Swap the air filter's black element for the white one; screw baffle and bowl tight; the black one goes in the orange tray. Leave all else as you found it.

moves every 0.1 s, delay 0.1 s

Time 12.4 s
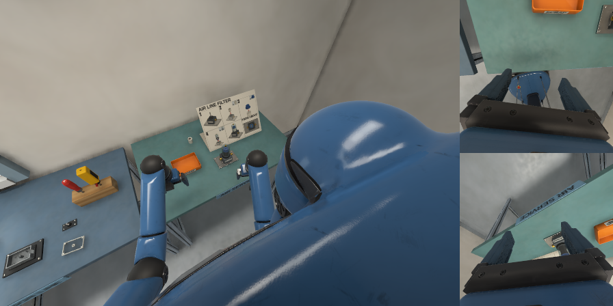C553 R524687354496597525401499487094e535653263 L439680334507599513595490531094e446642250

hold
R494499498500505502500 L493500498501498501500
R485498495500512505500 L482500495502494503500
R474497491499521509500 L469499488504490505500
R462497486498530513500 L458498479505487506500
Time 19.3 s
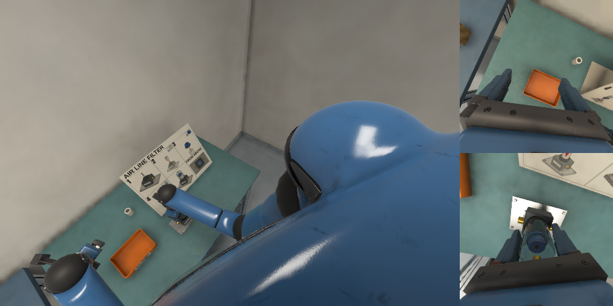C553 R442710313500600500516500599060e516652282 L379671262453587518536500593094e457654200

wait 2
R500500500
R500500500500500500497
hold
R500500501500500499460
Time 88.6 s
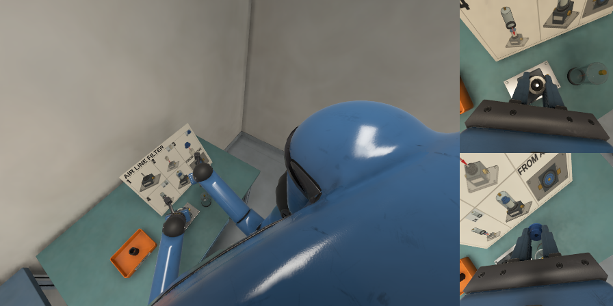C553 R460691352474589538589506545023e533654276 L441708316482584552594500533028e452654205

L500504500
hold
hold
R500500501 L500500500
hold
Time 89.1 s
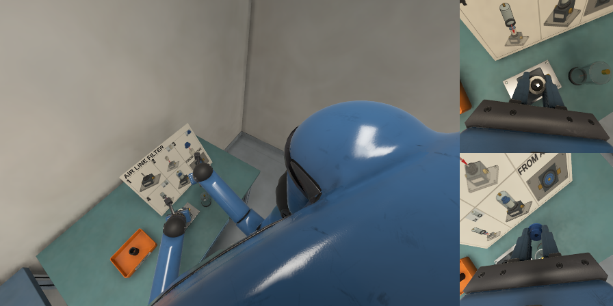C553 R460691352474589538589506545023e533654276 L441709316482583552594500533028e452654206

hold
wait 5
L500500500500500500522
hold
hold
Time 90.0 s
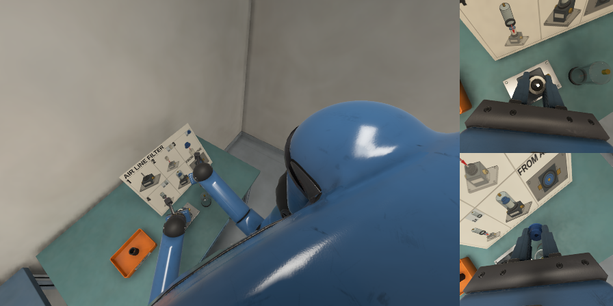C553 R460691352474589538589506545023e533654276 L441709316482584552594500533028e452654206

hold
hold
hold
R499499498 L501497499
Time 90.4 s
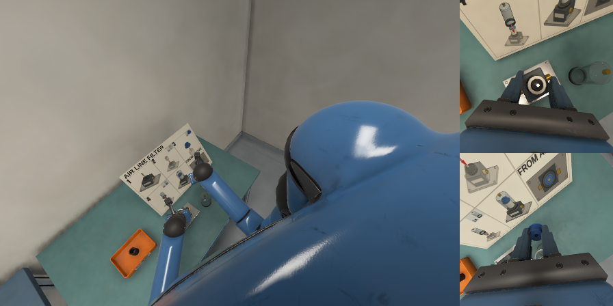C553 R460691352474589538589506545023e533654276 L441709316482584552594500533050e452654205

R497500493499498498500 L502491494
R493501486497495495500 L503484489
R489501477495492492500 L503478484500499500500
R486500470493490491500 L499476481499498500500
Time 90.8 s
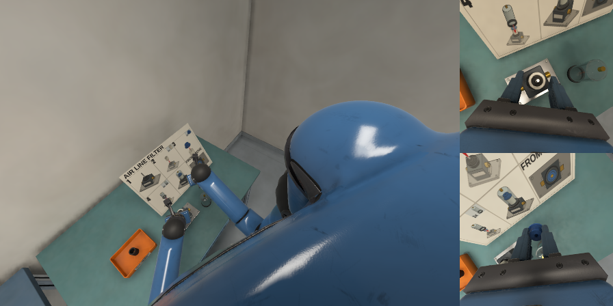C553 R459691349476591535587504549023e532654277 L442705313482584552594500533050e452654203

R484501467492489491500 L488481480499495499500
R484501467492488490500 L477487480498491498505
R484501467492488490500 L467489478497488498500
R483500467491488492500 L460490475497486498507
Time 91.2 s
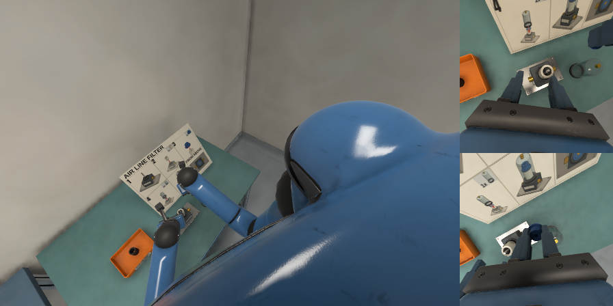C553 R452691335485596522578498562023e526654280 L437697305479585549591499541050e453654196

R484500467490488492500 L457491474498484498500
R485501468491489492500 L457491473498484499504
R487502472492490494500 L457491473498484500500
R489504478493492496500 L456491473498484500500
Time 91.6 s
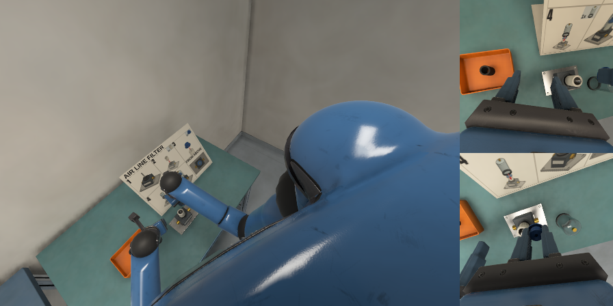C553 R445692320496600507566497575023e518652282 L419693293472587540580498560061e455653193

R493509486495495497500 L456490473498484500500
R497511493498497499500 L456490473499484501505
R499507497 L456490474499484501500
L457490474499484501503
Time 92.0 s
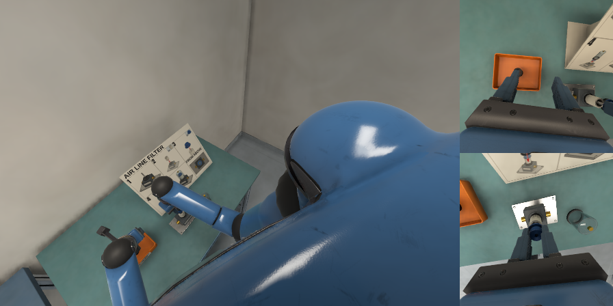C553 R442695314500600500559500581023e515652283 L400688281464588531563499578066e458653194

L456489473500484502500
L459490474500484502500
R500500500 L467493480500487502500
L477495487500492502500
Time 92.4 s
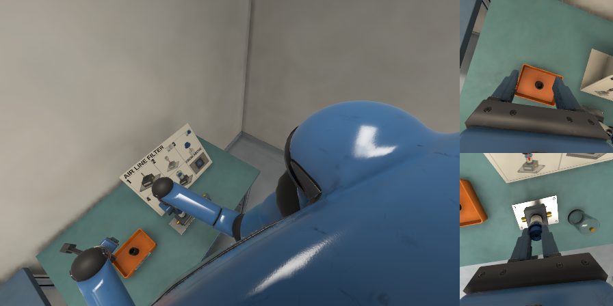C553 R442696313500600500558500581023e515652283 L381684269457587521543499590069e458654198

L488497494500496502500
hold
hold
hold
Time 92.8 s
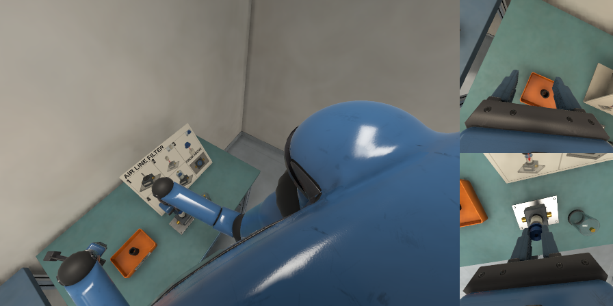C553 R442696313500600500558500581023e515652283 L375683265453587518536500593069e457654200

R500503500
R500507500500500499500
R500508500
R500506500
